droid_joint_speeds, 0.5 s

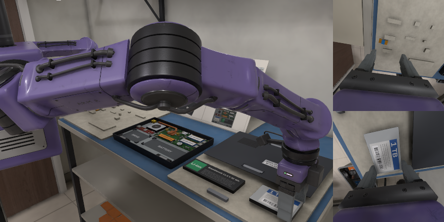R joints 117 52 31 73 100 72 -121, 557 -456 30, 2 0 -100, 96 27 2, 69. L joints 74 105 106 118 -52 -108 -117, 359 496 114, 0 0 -100, 26 -97 0, 67. Torso joints 698. Base. Camera 94 -742 445, 44 83 -35, 87 -48 -4

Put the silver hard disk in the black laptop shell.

[0.36, -0.02, -0.03, 0.55, -0.17, 0.08, 0.49, 0.37, 0.00, 0.00, 0.00, 0.00, 0.00, 0.00, 0.00, 0.29, 0.000, 0.000, 0.000, 0.000]
